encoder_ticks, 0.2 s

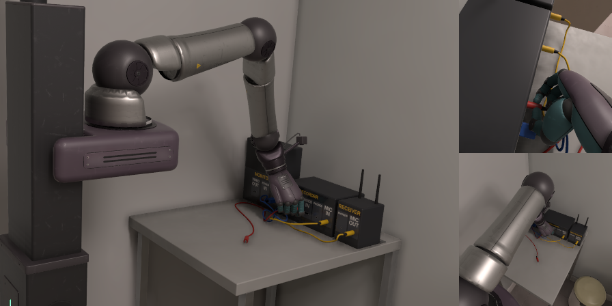R joints -3 79 23 68 108 -46 -7, 668 112 33, 42 29 -86, -12 -92 -37, 0, tips 14 36 106, 18 56 109, 6 45 62, -10 43 56, -22 42 51. Torso joints 830. Base. Camera -483 -1042 556, 60 77 -22, 79 -60 7
2009,2942,2313,2824,3273,1527,1963,0,14,36,106,18,56,109,6,45,62,-10,43,56,-22,42,51,830,0,0,2048

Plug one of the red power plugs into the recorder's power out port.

2006,2937,2303,2832,3276,1536,1970,0,20,59,90,24,32,90,6,45,62,-11,42,56,-22,42,51,829,0,0,2048
